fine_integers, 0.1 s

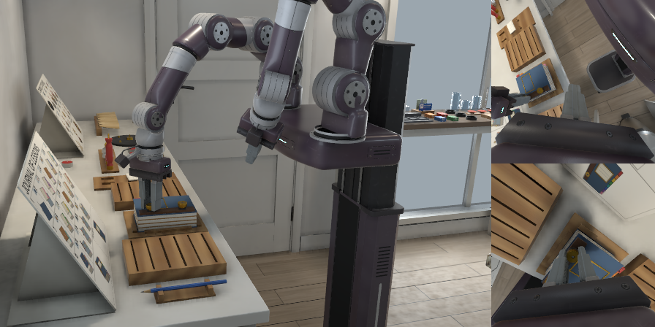R 480 23 942, 0 0 -100, 71 -70 0, 22. L 242 98 1072, 3 -53 -85, -77 54 -36, 0. Base. Camera 645 1284 1426, -30 -91 -28, -95 30 3
48023,2325,94157,-28974,-12142,-68,2169,24205,9774,107222,12087,-25674,7466,0,0,0,0

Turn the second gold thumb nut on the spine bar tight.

48103,2296,94169,-29208,-11578,-51,774,24202,9764,107225,12088,-25690,7479,25,2,-3,-2
